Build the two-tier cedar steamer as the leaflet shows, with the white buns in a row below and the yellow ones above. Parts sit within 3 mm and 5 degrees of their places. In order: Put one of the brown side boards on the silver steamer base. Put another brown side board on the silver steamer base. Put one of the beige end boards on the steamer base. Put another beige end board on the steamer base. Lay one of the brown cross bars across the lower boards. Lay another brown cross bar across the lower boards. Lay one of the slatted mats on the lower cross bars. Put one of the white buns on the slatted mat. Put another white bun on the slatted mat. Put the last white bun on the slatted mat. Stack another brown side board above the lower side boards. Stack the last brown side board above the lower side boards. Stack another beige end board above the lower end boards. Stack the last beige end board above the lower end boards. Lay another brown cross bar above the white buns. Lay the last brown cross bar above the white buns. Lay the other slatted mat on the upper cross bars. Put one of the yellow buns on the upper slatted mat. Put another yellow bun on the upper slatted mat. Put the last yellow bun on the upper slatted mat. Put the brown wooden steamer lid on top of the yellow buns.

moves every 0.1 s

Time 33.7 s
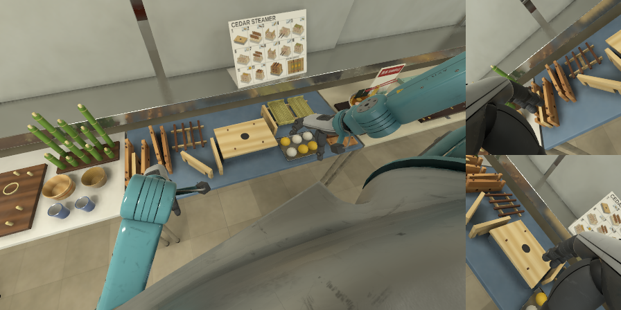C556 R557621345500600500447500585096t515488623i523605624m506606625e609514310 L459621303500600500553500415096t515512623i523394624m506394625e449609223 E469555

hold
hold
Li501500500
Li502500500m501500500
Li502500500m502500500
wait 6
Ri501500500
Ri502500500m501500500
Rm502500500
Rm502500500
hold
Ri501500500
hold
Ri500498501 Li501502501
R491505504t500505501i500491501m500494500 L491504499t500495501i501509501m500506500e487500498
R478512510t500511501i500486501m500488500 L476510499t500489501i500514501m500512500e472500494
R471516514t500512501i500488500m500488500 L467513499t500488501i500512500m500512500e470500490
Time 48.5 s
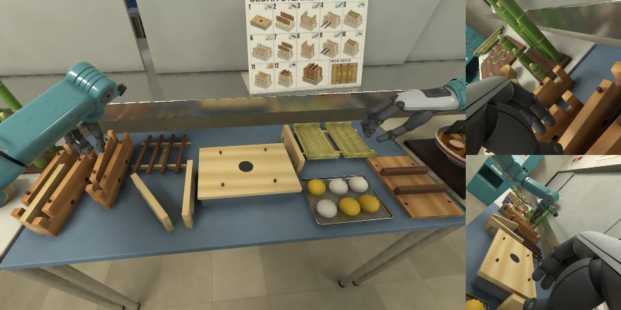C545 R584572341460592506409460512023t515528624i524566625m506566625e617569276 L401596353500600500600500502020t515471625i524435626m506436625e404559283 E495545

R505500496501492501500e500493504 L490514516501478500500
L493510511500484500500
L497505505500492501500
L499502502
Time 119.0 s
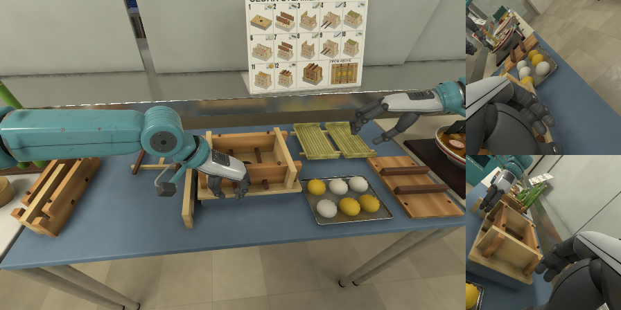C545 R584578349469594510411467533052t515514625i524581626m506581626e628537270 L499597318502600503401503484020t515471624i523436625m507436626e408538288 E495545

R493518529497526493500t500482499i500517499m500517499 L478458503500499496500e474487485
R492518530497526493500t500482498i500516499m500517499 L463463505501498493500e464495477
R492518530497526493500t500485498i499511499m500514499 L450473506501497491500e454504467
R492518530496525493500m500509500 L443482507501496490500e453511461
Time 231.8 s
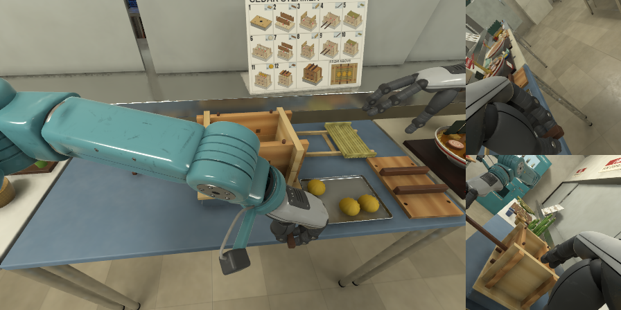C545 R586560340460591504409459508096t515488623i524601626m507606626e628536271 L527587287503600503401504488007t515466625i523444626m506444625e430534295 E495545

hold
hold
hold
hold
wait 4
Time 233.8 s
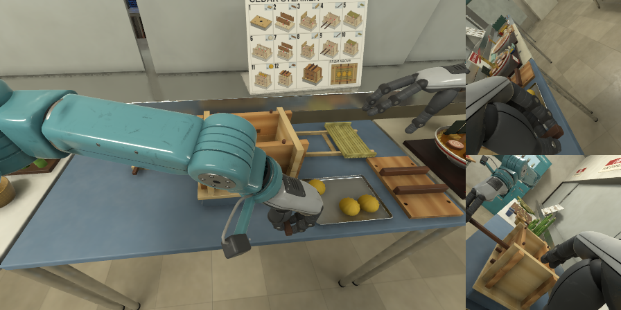C545 R586560340460591504409459508096t515488623i524601626m507606626e628536271 L527586293503600505401504484007t515466624i524444625m506443625e429534295 E495545

hold
hold
L500500501
hold
L500500500
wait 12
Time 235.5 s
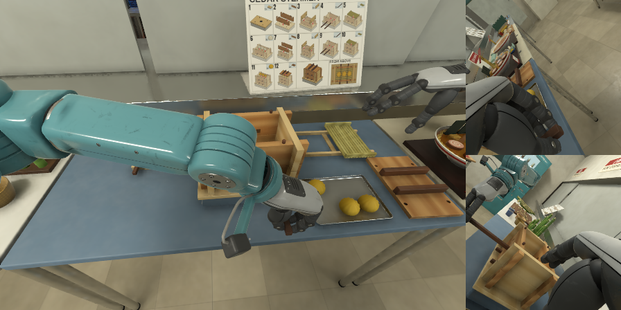C545 R586560340460591504409459508096t515488623i524601626m507606626e628536271 L527586293503600505401504484007t515466624i524444625m506443625e429534295 E495545

L499500511
L498500522
L497500530
L496500534
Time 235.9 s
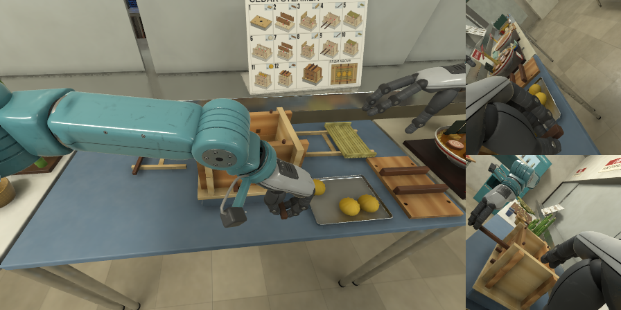C545 R586560340460591504409459508096t515488623i524601626m507606626e628536271 L526586302503600505401504485007t515466624i524444625m506443625e428535295 E495545

L496500536e500501500
L497500536501499500500
L497500530
L497501523
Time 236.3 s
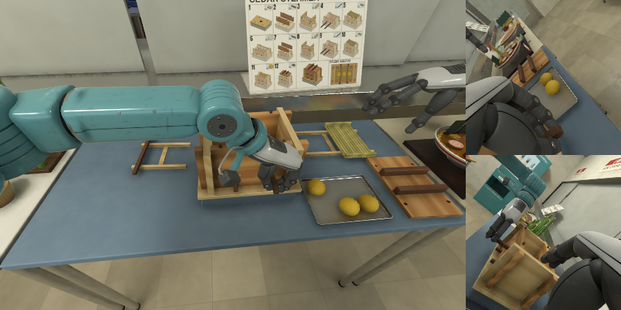C545 R586560340460591504409459508096t515488623i524601626m507606626e628536271 L524586316503600506401504484007t515466624i524444625m506443625e428536295 E495545

L499500513
L500500505
hold
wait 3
Li499504499m500509495
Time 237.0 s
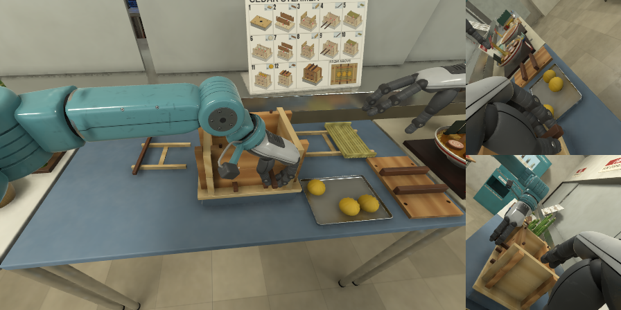C545 R586560340460591504409459508096t515488623i524601626m507606626e628536271 L524586318503600506401504484007t515466624i524444625m506443625e429537295 E495545

hold
hold
hold
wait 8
L500500502
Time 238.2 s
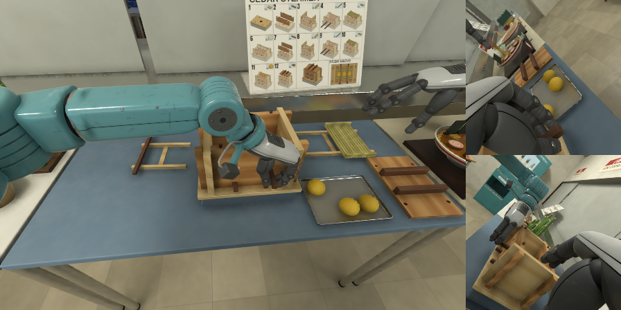C545 R586560340460591504409459508096t515488623i524601626m507606626e628536271 L524586318503600506401504484007t515466624i524444625m507443625e429537295 E495545

L500500504501501501500
L500500505
L500500506501500500500
L499500506
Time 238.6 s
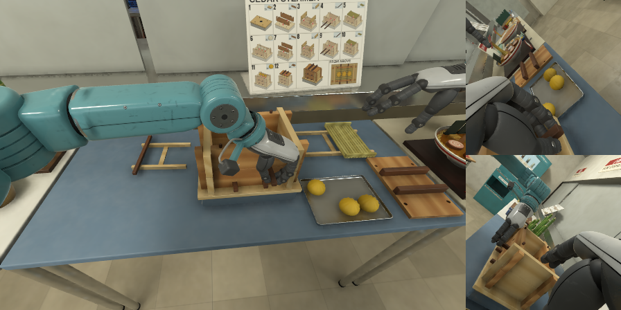C545 R586560340460591504409459508096t515488623i524601626m507606626e628536271 L524586321502600507401503485007t515466624i524444625m507443625e430537296 E495545

L499500506
L499500506
L500500506
L500500506
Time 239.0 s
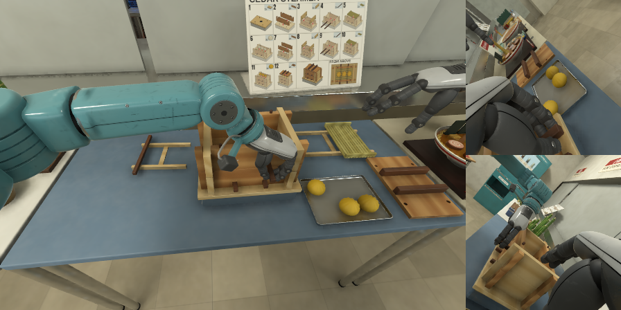C545 R586560340460591504409459508096t515488623i524601626m507606626e628536271 L523587323502600507401504484007t515466624i524444625m507443625e430538296 E495545

L500500505
L499500505
L499499506
hold
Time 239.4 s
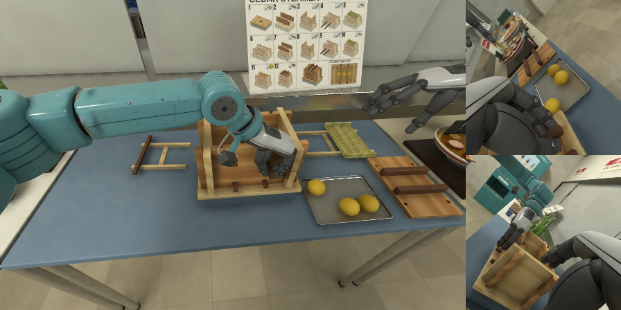C545 R586560340460591504409459508096t515488623i524601626m507606626e628536271 L523586325503600507401504484007t515466624i524444625m507443625e431539296 E495545

L500500501
hold
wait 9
Lt501486496
hold
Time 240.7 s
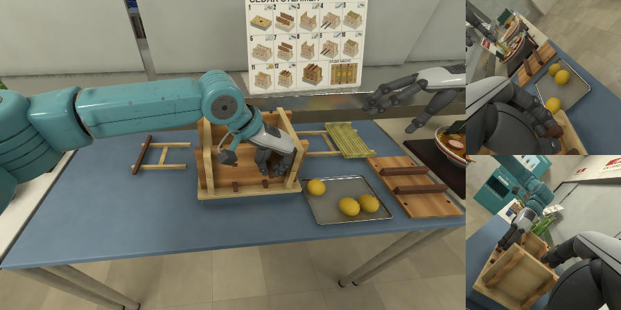C545 R586560340460591504409459508096t515488623i524601626m507606626e628536271 L523586326502600507401504484007t516466624i524444625m507443625e431539296 E495545

hold
hold
L500500501t500489496i499503499m499508496
Lt500496499i500501500m500503499
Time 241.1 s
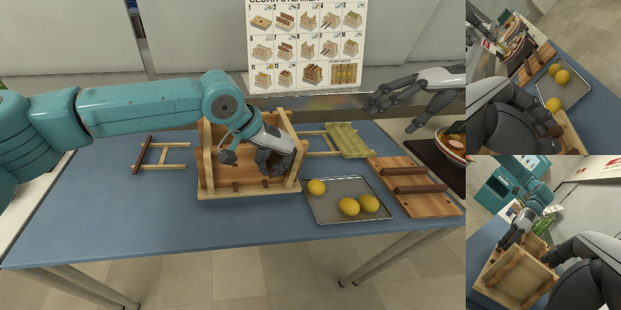C545 R586560340460591504409459508096t515488623i524601626m507606626e628536271 L523586326502600507401504484007t516466624i524444625m507443625e431539296 E495545

Lt500501500i500499500m500499500
Lt500501500i500499500
Lt500501500i500498500m500498500
L500500498t500502500i500497500m500498500
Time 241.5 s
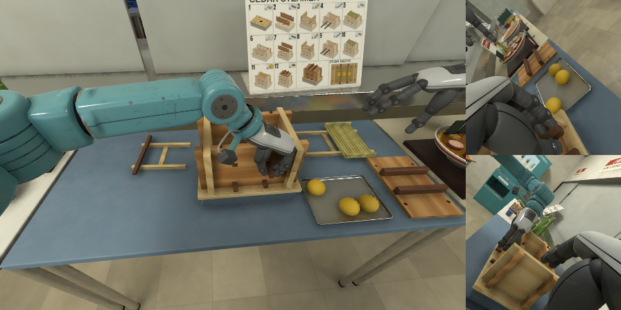C545 R586560340460591504409459508096t515488623i524601626m507606626e628536271 L523586326502600507401504484012t516468625i524442626m507441625e431539296 E495545

L501500485t500504500i500494500m500495500
L502500472t500503500e493492499
L502500473t500501500e494491499
L499500481
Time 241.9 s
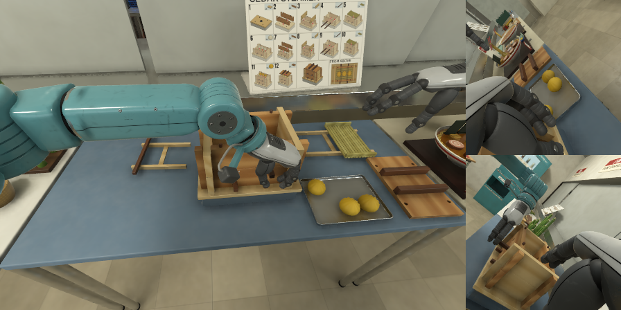C545 R586560340459591504409459508096t515488623i524601626m507606626e628536271 L524586316502600508401504484019t516471625i524436626m507437625e429536295 E495545

L491500491
L485500499
L488500507t499500500
L495500512
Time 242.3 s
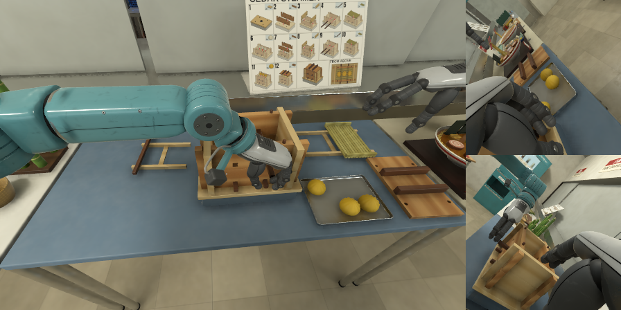C545 R586560340460591504409459508096t515488623i524601626m507606626e628536271 L519586317503600507401504484019t515471625i524436626m507437625e424536294 E495545

L499500515
L499500514
L499501509
hold
